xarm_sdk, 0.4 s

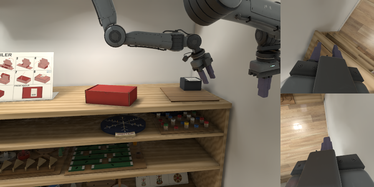R 591 -162 150, 18 13 -98, 98 -9 17, 0. L 591 159 147, 48 -5 -88, -87 -20 -46, 40. Base. Camera -31 -711 324, 28 93 -24, 96 -29 0
right.set_servo_cartesian([591.2, -162.4, 149.7, 170.2, -8.1, 86.0])
right.set_gripper_position(0)
left.set_servo_cartesian([591.0, 158.9, 147.4, -152.3, -8.0, -81.3])
left.set_gripper_position(362)
base.move(0.0, 0.0, 0.0)

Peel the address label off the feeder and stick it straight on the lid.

right.set_servo_cartesian([591.1, -162.4, 149.6, 170.2, -8.1, 86.0])
left.set_servo_cartesian([609.7, 238.5, 147.8, -138.2, -10.2, -72.2])
base.move(0.1, 0.1, 0.0)
